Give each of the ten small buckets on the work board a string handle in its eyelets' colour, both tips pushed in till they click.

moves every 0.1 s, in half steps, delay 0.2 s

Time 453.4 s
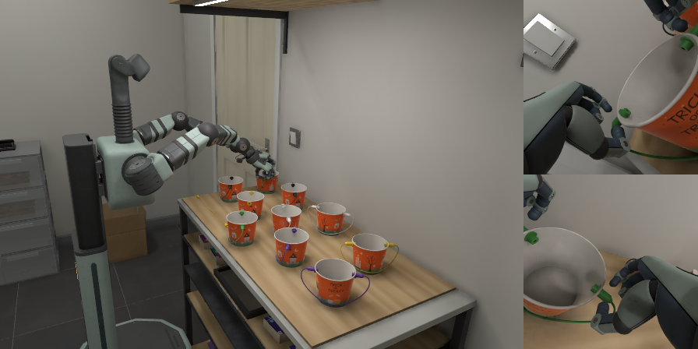C519 R507646668505597523599499485017t513518590i514558592m506538558r491534552e449582604 L511647702543590504410543509015t513480591i514442591m506464559r492465551e403587694

R493450434498488499500 L466432510494488508500
R488454413497478501500m500500501 L429440494488480514500
R482456402497470501500e540438377 L403452478485476517500
R480460398497468501500 L394462471484474519500
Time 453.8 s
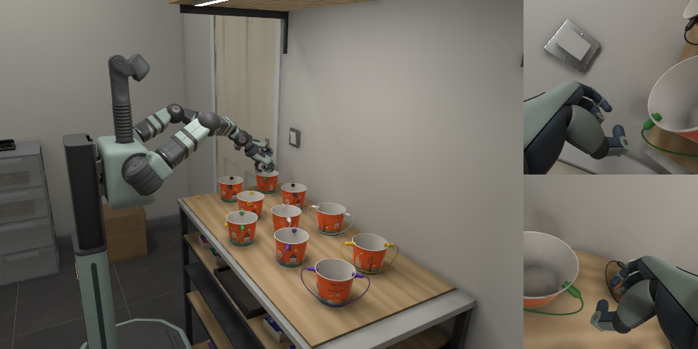C519 R506636658504597522600498491014t514520591i514558592m506536561r491533555e452570594 L506634705539592503408539502014t514479591i514442592m506464562r492466555e399579694

R479466400497466501500 L395470469485474521500e428444502
R481468401496466503500 L396472470485474521500
R483466400496468503500 L396472470483474521500
R482464402496468503500 L396472470484474519500
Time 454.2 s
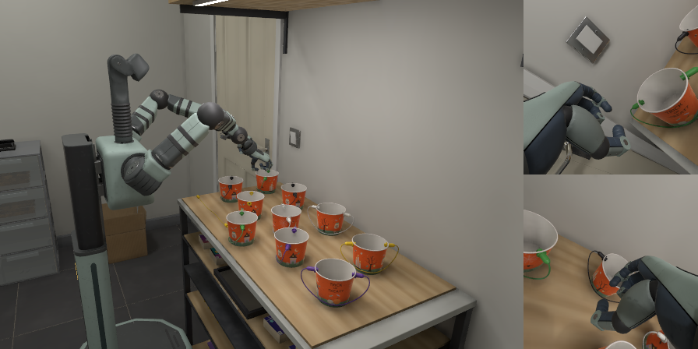C519 R502628637499598521599498515014t514521590i514558592m506537562r491533555e458558566 L484626699526596498405525481014t514479591i514442592m506464562r492466555e382563695

R481464403496468500500 L398472471484474519500
R483468409496470500500 L402472473484474519500
R486474426497476501500 L417476478487478518500
R489480445497480501500 L437482484491484513500
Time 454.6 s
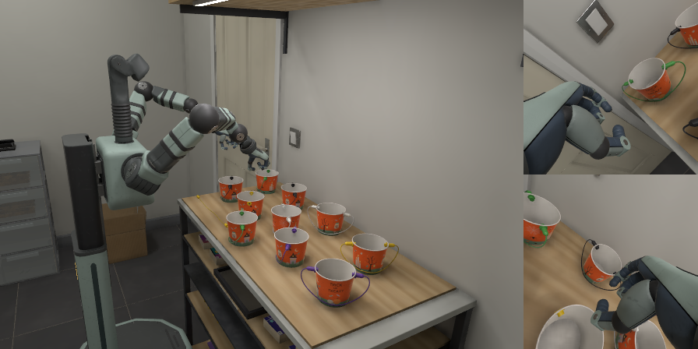C519 R498620616494598517593499538014t514521590i514558592m506537562r491533555e457555539 L462620693515598490409510461014t514479591i514442592m506464562r492466555e366554693

R495488470 L466492492494492508500
R498496490 L487498498
hold
R497500501500500500500
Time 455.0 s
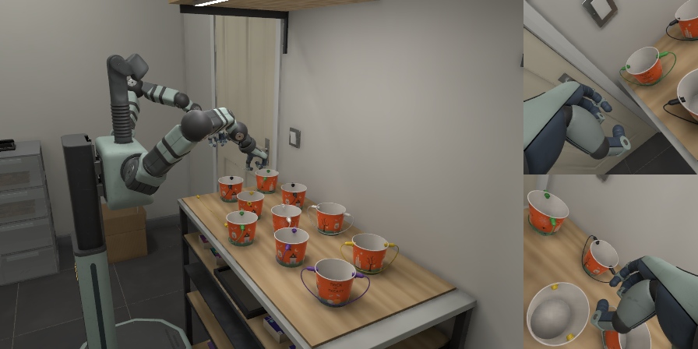C519 R496617606492598515588500548014t514521590i514558592m506537562r491533555e454558524 L451617690508599485412500452014t514479591i514442592m506464562r492466555e357551691

hold
hold
hold
R500498500
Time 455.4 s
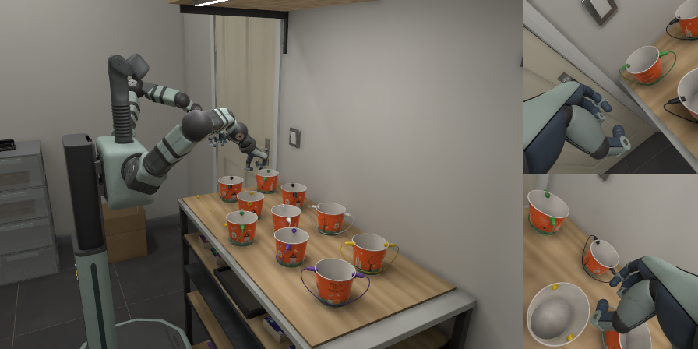C519 R496617606492598515588500548014t514521590i514558592m506537562r491533555e454558524 L451617690508599485412500452014t514479591i514442592m506464562r492466555e357551691

R499498502
hold
hold
hold
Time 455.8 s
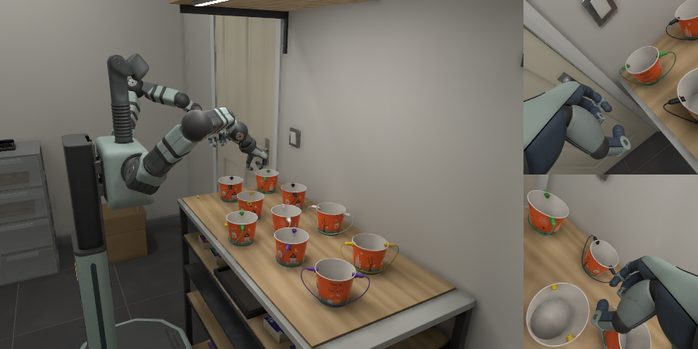C519 R497617607492598515588500548014t514521590i514558592m506537562r491533555e454558524 L451617690508599485412500452014t514479591i514442592m506464562r492466555e357551691

B498498501
B494491506
B487481512
B480470518
B474461523
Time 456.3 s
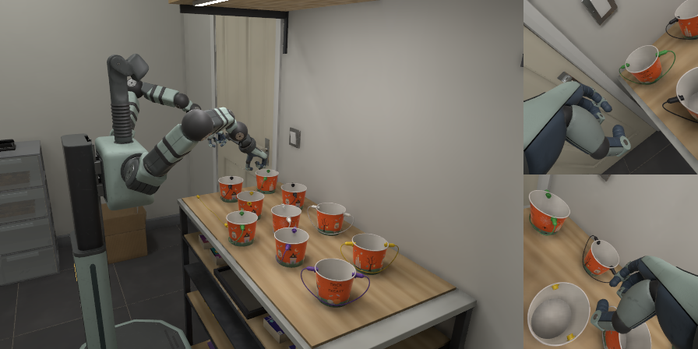C519 R496617606492599515587500549014t514521590i514558592m506537562r491533555e454558523 L449618689508598485413500451014t514479591i514442592m506464562r492466555e357551689

B470454527
B466449531
L500500500 B464445533
B464444534
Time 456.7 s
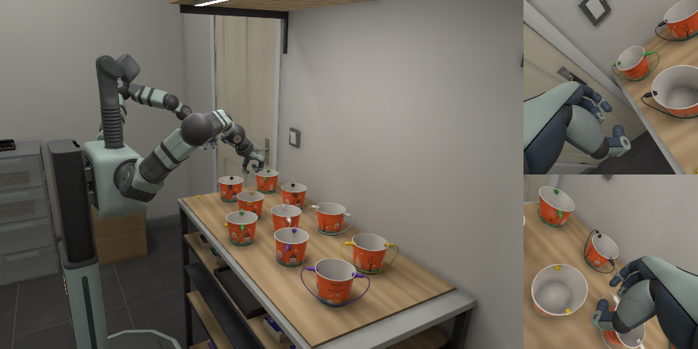C519 R493617594491598515583500555014t514521590i514558592m506537562r491533555e457558510 L440617673509599486416500445014t514479591i514442592m506464562r492466555e349550670

B465445533
B466448531
B469453528
B473459525
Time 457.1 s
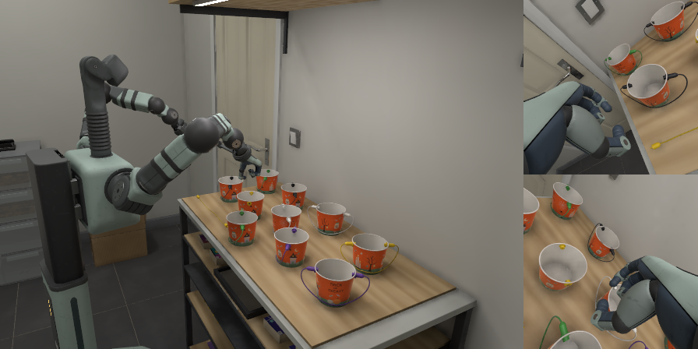C519 R490617579489598514578500563014t514521590i514558592m506537562r491533555e462558493 L430617653511599487422500437014t514479591i514442592m506464562r492466555e339551641

B478467520
B484476515
B491487508
hold
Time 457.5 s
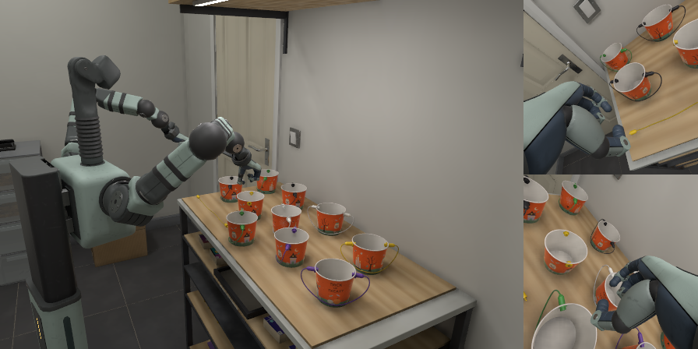C519 R490617567488598513573500568014t514521590i514558592m506537562r491533555e468558479 L425617637511599488427500432014t514479591i514442592m506464562r492466555e334551617

hold
hold
hold
hold
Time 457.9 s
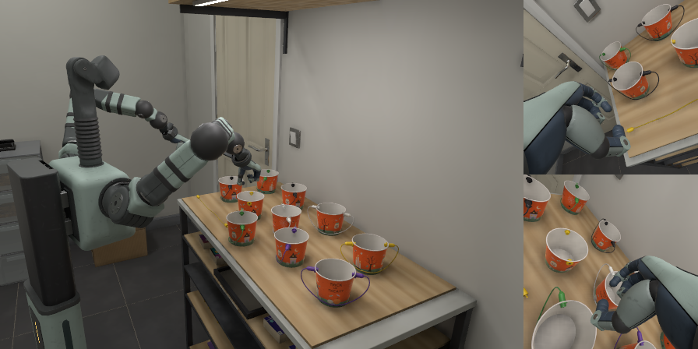C519 R489617567488599513572500569014t514521590i514558592m506537562r491533555e469558477 L424617636512599487428500431014t514479591i514442592m506464562r492466555e333551613

L514506476500502500500
L533520461500506500500
L549532446500510500500
L559536436500512500500
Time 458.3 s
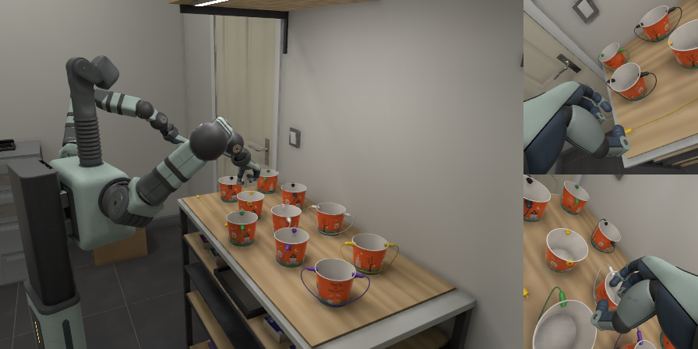C519 R489617566488598513572500569014t514521590i514558592m506537562r491533555e469558476 L426618633512599487427500432014t514479591i514442592m506464562r492466555e334550613

L564538427500512500500
L563538424500512500500
L562538426500512500500
L564538427499512497500
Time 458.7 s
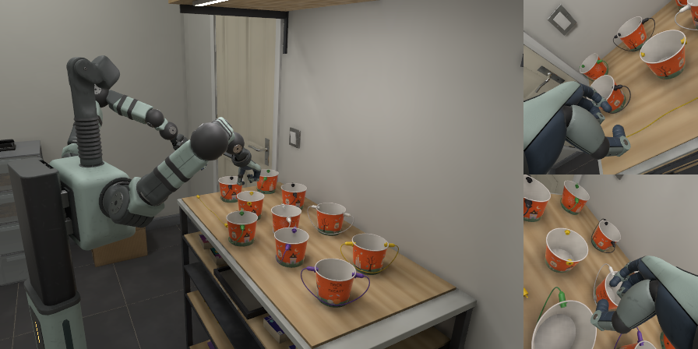C519 R489617567488598513572500569014t514521590i514558592m506537562r491533555e469558476 L439626620510599487421500438014t514479591i514442592m506464562r492466555e348549611

L564540427499512497500
L563538429500512500500
L563538429500512500500
L558534433501512498500e573530479
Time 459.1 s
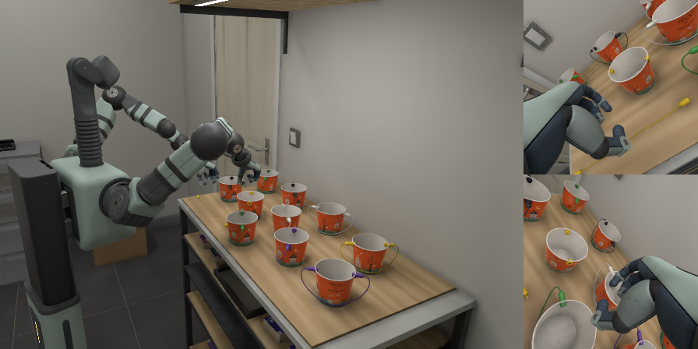C519 R489617567488598513572500569014t514521590i514558592m506537562r491533555e469558476 L451633606510599486417500444014t514479591i514442592m506464562r492466555e365551607

L547528443501510498500
L534522459498506499500
L518512478498504499500
hold
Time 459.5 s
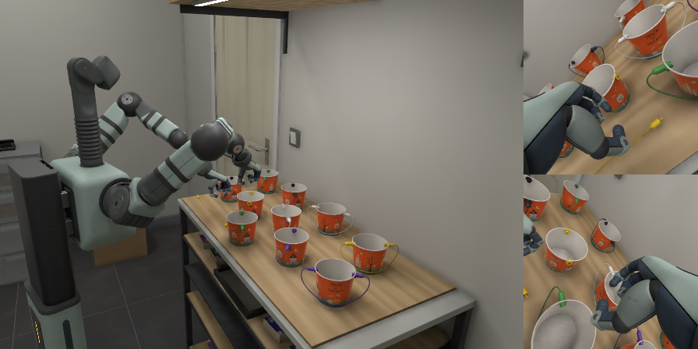C519 R490617566488598513572500569014t514521590i514558592m506537562r491533555e469558476 L465641591508599486412500452014t514479591i514442592m506464562r492466555e380555602

hold
hold
hold
hold
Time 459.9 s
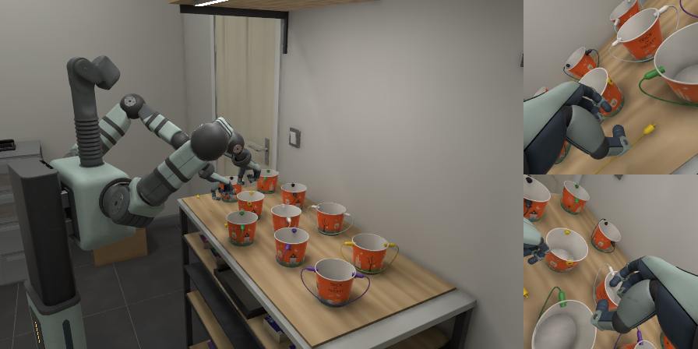C519 R489617567488598513572500569014t514521590i514558592m506537562r491533555e469558476 L466643590508598485412500453014t514479591i514442592m506464562r492466555e383557601

L497498501
L496498504
hold
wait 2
L502522492
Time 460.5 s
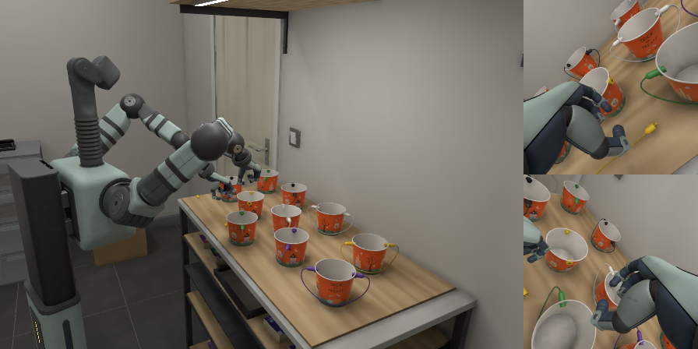C519 R489617567488598513572500569014t514521590i514558592m506537562r491533555e469558476 L466642590508598485412500453014t514479591i514442592m506464562r492466555e383557601

L507548486500498500500
L510572485
L509582487501496498500
L504580491
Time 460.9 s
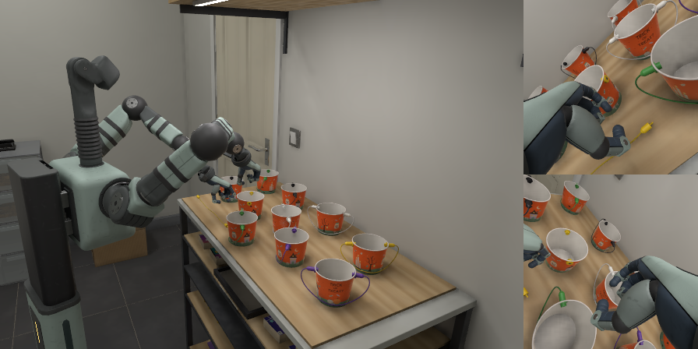C519 R489617567488598513572500569014t514521590i514558592m506537562r491533555e469558476 L467647589508599485412500453014t514479591i514442592m506464562r492466555e386559600

L499570497
L496552498
L496536500
L496518498
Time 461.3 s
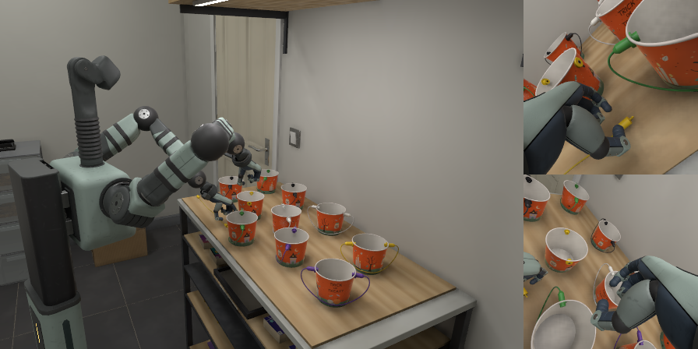C519 R490617567488598513572500569014t514521590i514558592m506537562r491533555e469558476 L469664587509599485413500451014t514479591i514442592m506464562r492466555e395569600

hold
hold
L497498501
Lt500498500i500502500
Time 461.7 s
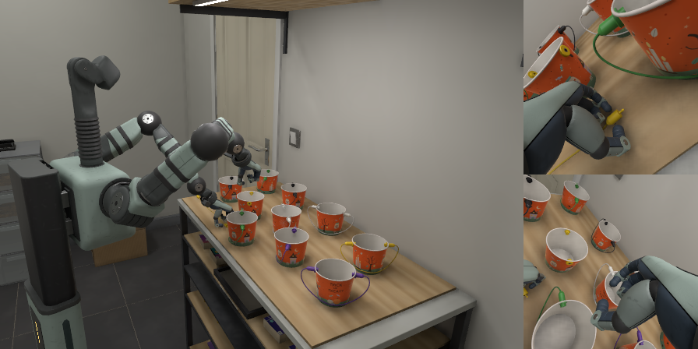C519 R489617567488598513572500569014t514521590i514558592m506537562r491533555e469558476 L469669587509599485413501451014t514479591i514442592m506464562r492466555e397572600

Lt501495500i501505500
hold
Li501505500
Li500505500
Lt500499500i500505500
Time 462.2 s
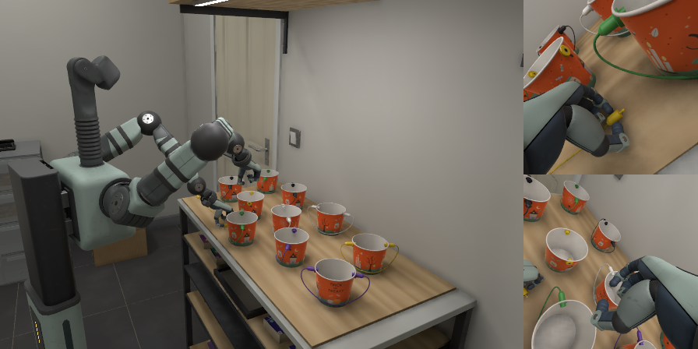C519 R489617567488598513572500569014t514521590i514558592m506537562r491533555e469558476 L469669587509599485413501451007t515475591i515446592m506464562r492466555e397572600

Lt500498500i501505500
Lt500497500i501505500
Lt500501500i500501500
Lt500497498i500503498r500500499
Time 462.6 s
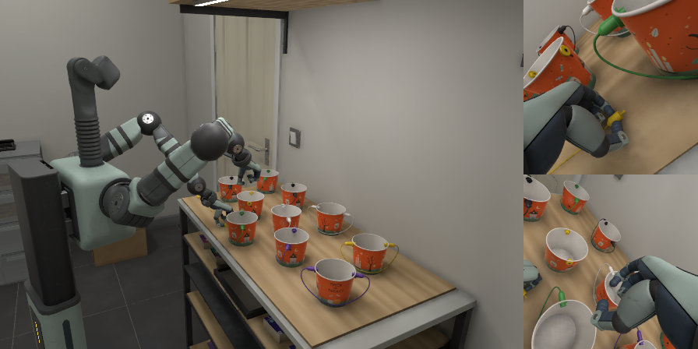C519 R489617567488598513572500569014t514521590i514558592m506537562r491533555e469558476 L469669587509599485413501451003t515473591i516452592m506464562r492466555e397572600

Lt501493495i501507495m500500497r500500497
Lt501489494i502510494
L497498501
L497488501t501490496i502510495m500500497r500500498
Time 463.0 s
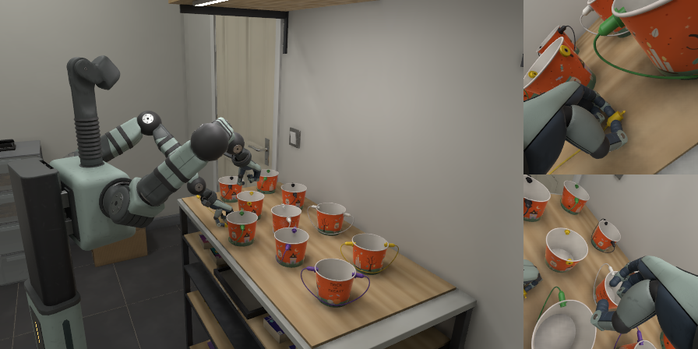C519 R489617567488598513572500569014t514521590i514558592m506537562r491533555e469558476 L469669587509599485413501451002t515473590i516453591m506464561r492466554e397572600

L497472501r500500498
L496446498i502510494m500500497r500500498
L496424498m500500497r500500498
L498404499
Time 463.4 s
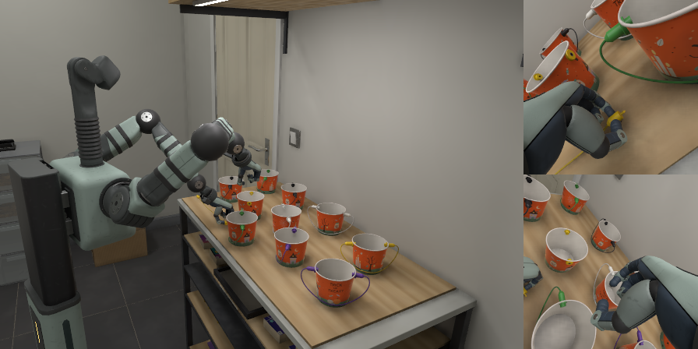C519 R490617567488598513572500569014t514521590i514558592m506537562r491533555e469558476 L469665587509599486413501451001t515472590i516453592m506463557r492466551e396570600

R497496501 L497394501498500499500m500500498r500500498
R505488507500496491500 L493392501489496490500
R511478514500490482500 L488396501480492481500
R516468522499486475500 L483400503474490476500m500499499r500499499e429476543
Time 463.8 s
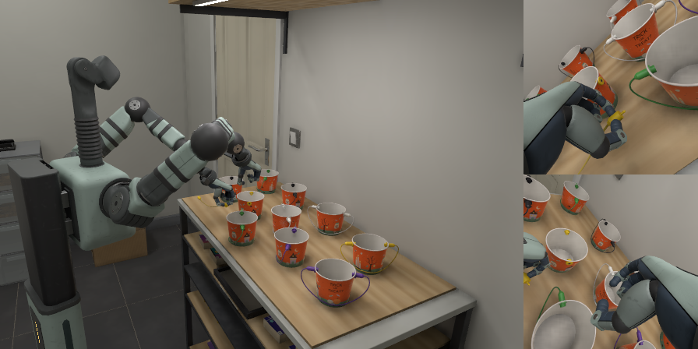C519 R490617567489599513572499569014t514521590i514558592m506537562r491533555e469558476 L469645587510598484413501451001t515472590i517453592m506463554r492466549e388559598

R519464525499484470500 L480402504475490474500e427484544
R518466527500482469500 L477402506475490474500e427486539
R513472527500480469500 L474404507475490474500
R507476526501478467500 L472406511475490474500r500499499
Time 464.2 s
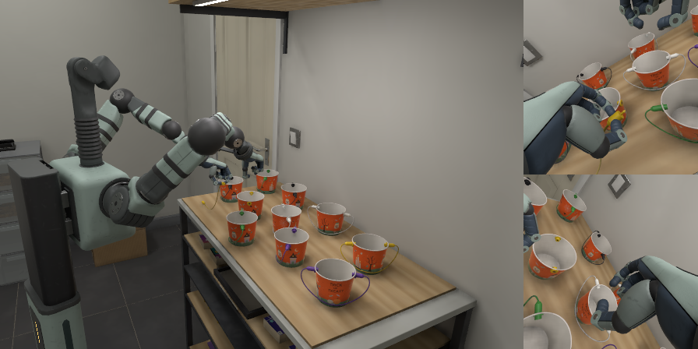C519 R494610571506599512563487576014t514521590i514558592m506537562r491533555e467555479 L466624587529591469417507444001t515472590i517453592m506462553r492465548e373553605

R503482526500478469500 L470408516475490474500
R495488527502478470500 L466410528475490474500
R490492529501476471500 L464414536475490474500
R484498528499476470500 L469418545475490474500
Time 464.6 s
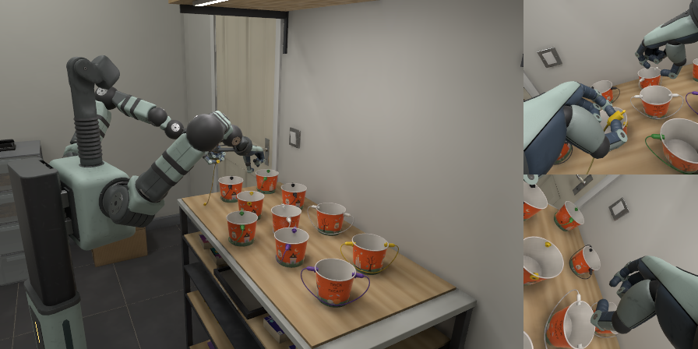C519 R497606577526595515546474585014t514521590i514558592m506537562r491533555e466553481 L461604590548577457424511436001t515472590i517453592m506462553r492464547e356551612

R481502529498476472500 L478420549475490474500
R477508529498474472500 L494420553475490474500
R471512530498474472500 L512418548477490475500
R467516530498474472500 L528420543476490477500
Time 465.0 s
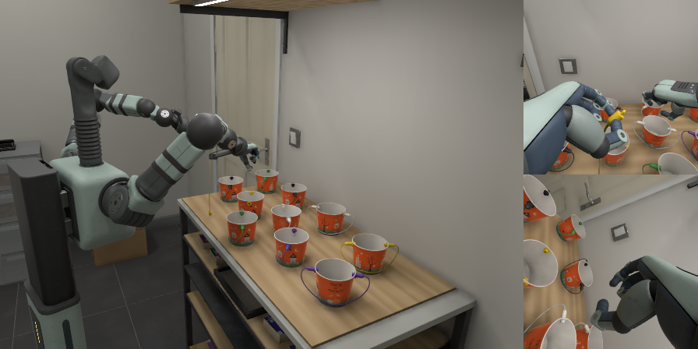C519 R494606584543588520524467591014t514521590i514558592m506537562r491533555e466553483 L456586599564557449431513428001t515472590i517453592m506462553r492464547e341555618

R462518530498474472500 L538420539475488474500
R457522532497474474500 L540420540475488474500
R452524534497474474500e507508535 L536424545475490474500
R448526537496474473500 L523430556475490474500
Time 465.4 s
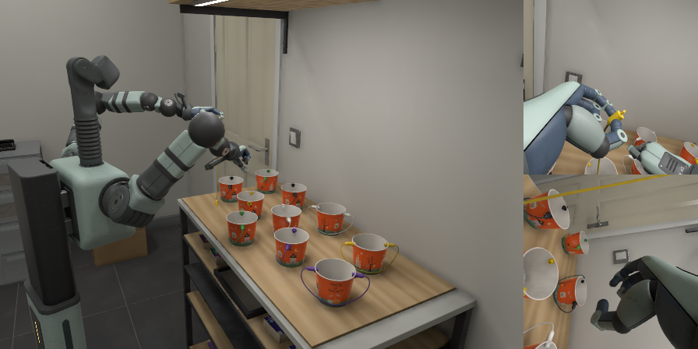C519 R488609591555578528499466594014t514521590i514558592m506537562r491533555e466553488 L463568609577535446440511421001t515472590i517453592m506462553r492464547e340558621

R444528539496474471500 L510438570475488474500
R438530543496474471500 L494450582476488472500
R432532546496476473500 L485460587476490472500
R430530550496476473500 L483470583477490475500
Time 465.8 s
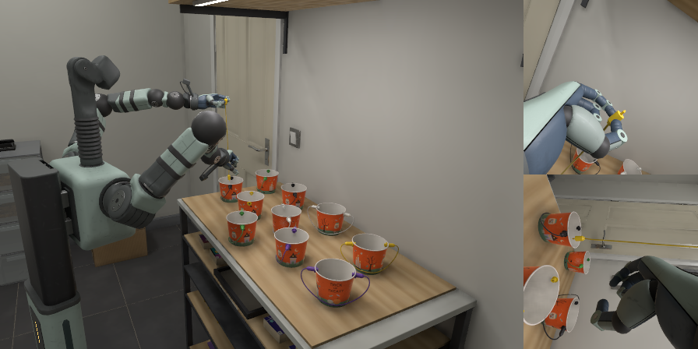C519 R477615599564567537476472593014t514521590i514558592m506537562r491533555e466554496 L468553622585510448448507415001t515472590i517453592m506462553r492464547e344560623

R430528554495476470500 L486478573479492478500e502536523
R427526560496480469500 L490488555486494484500
R424520567496482469500e448510595 L495492536490496488500
R426512572496486469500e440514593 L496494516
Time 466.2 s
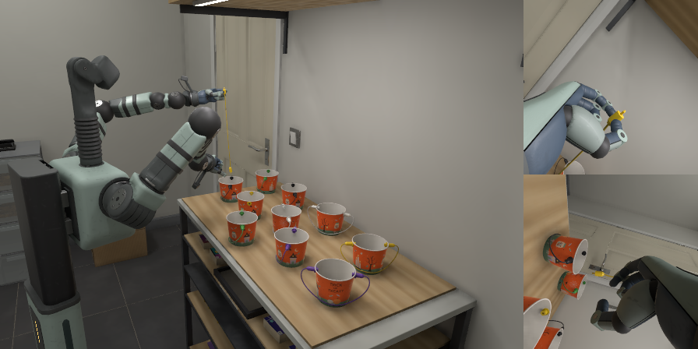C519 R463621611570555547455483588014t514521590i514558592m506537562r491533555e461554511 L465547640588487454454501411001t515472590i517453592m506462553r492464547e343567628

R433504571497490470500e435516586 L496496503498498499500
R449496562500494473500e439516568
R463490546501498480500e453514548
R481492524501500489500e474510525 L504500493500500500500
